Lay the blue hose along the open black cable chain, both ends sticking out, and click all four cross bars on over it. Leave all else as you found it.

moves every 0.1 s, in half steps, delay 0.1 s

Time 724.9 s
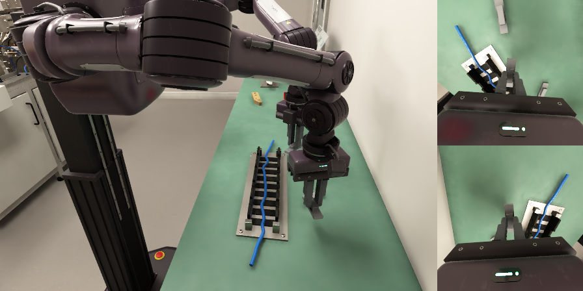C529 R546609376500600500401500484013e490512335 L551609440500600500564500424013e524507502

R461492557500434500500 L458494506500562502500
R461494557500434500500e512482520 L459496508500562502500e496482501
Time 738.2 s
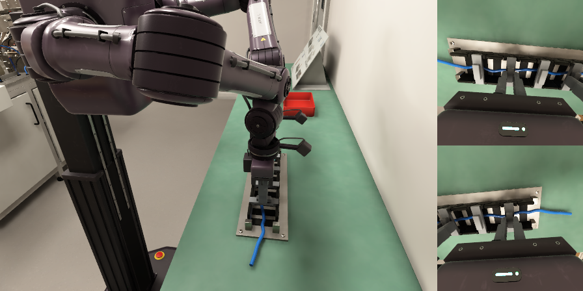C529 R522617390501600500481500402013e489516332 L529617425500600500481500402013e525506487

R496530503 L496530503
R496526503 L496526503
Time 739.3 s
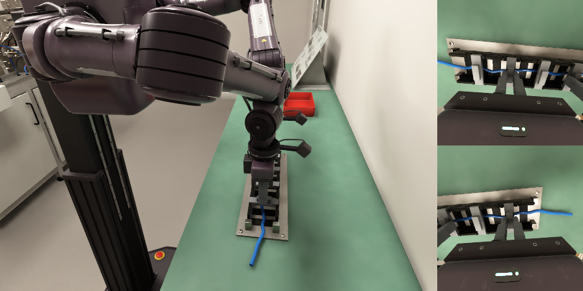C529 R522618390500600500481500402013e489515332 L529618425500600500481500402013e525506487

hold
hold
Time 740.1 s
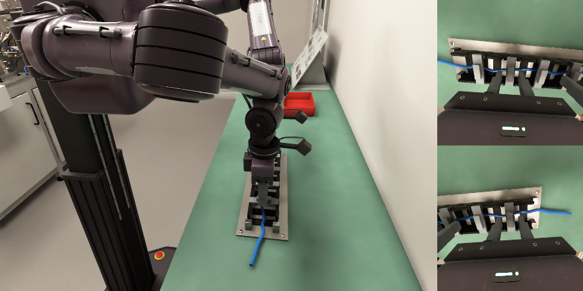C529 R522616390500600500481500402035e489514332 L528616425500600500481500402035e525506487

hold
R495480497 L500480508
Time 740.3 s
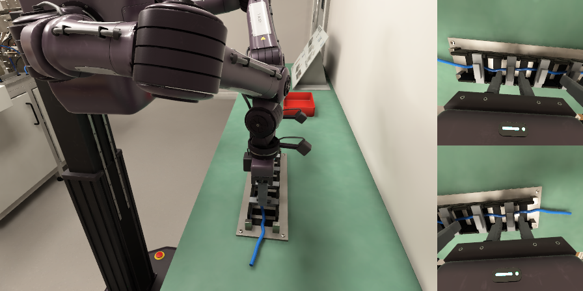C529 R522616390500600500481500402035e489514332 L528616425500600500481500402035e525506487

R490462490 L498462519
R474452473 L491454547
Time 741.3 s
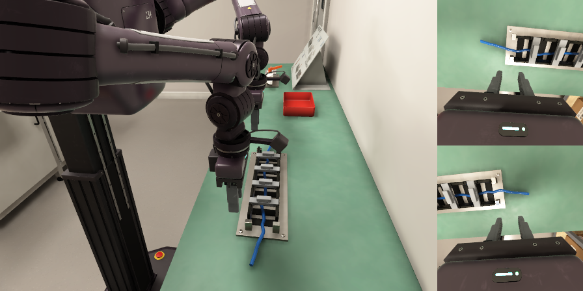C529 R503600367501600501481501402035e462507311 L524601463500600500481500402035e512497528

L496490542
L496496521
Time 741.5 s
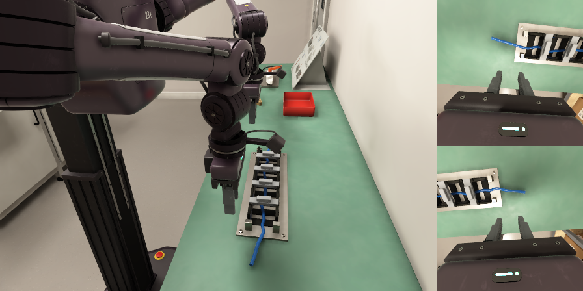C529 R502599366501600500481501402035e459506310 L523600471500600499481499402035e506499535

L497498505
hold
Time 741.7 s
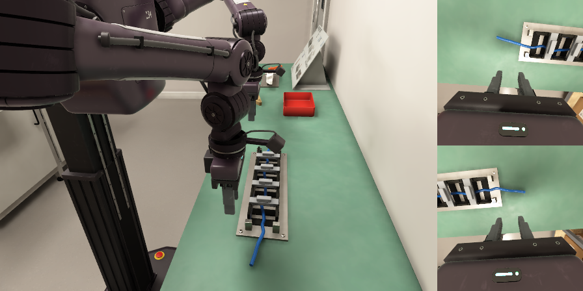C529 R502599366500600500481500402035e459506310 L523599473500600500481500402035e504499538

hold
hold
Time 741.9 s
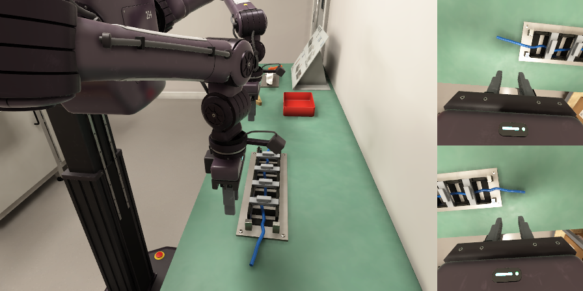C529 R502599365500600500481500402035e459506310 L523599473500600500481500402035e505499538

hold
hold
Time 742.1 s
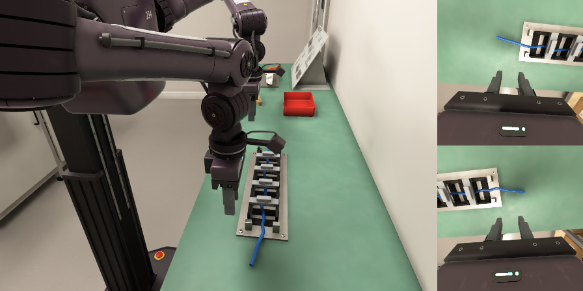C529 R502599365500600500481500402035e459506310 L523599473500600500481500402035e505499538

R498498500
hold
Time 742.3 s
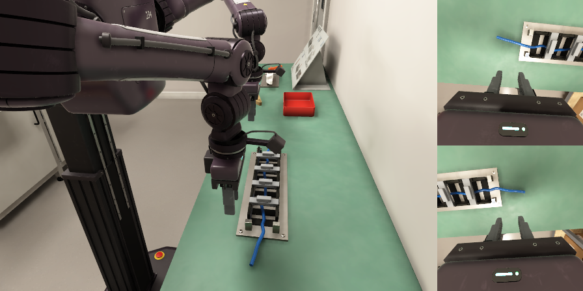C529 R502599365500600500481500402035e459506310 L523599473500600500481500402035e505499538

hold
hold
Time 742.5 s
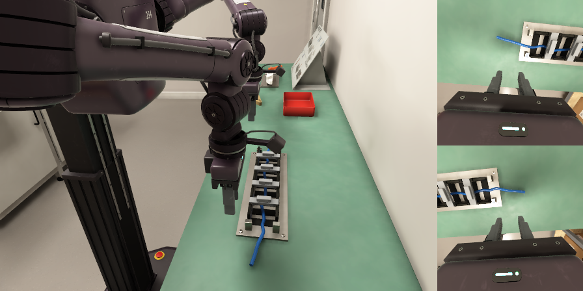C529 R502599365500600500481500402035e459506310 L523599473500600500481500402035e505499538

hold
hold
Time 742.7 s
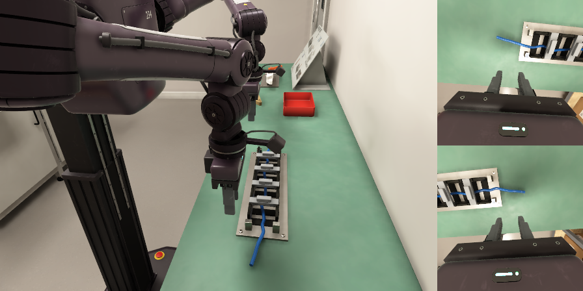C529 R502599365500600500481500402035e459506310 L523599473500600500481500402035e505499538

done
